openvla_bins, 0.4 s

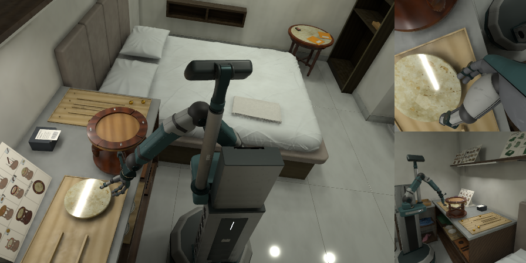R -412 273 1294, -87 49 7, 34 48 81, 75, tips 15 2 124, 24 92 126, 6 92 125. Base. Camera 2048, 11 -70 -71

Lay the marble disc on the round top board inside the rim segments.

126 141 141 128 128 128 199 128 128 128 128 128 128 128 128 128 128 128 128
